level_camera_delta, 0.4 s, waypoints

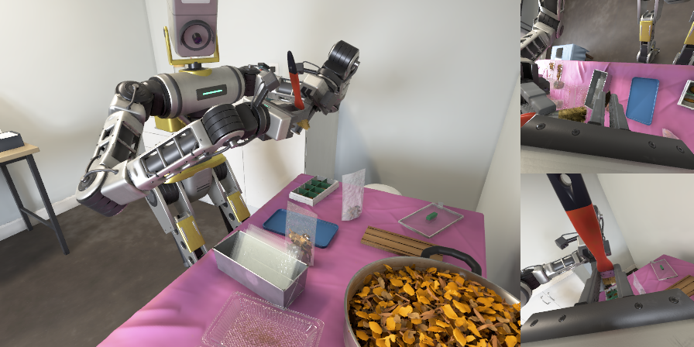R 78 158 659, 71 7 70, 67 25 -70, 25. L 83 217 732, -58 76 -28, 46 59 66, 9. Base. Camera 520, -1 42 91, 100 4 0

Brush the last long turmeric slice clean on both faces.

R501502502500500500490 L499497500500501501499 B500500500
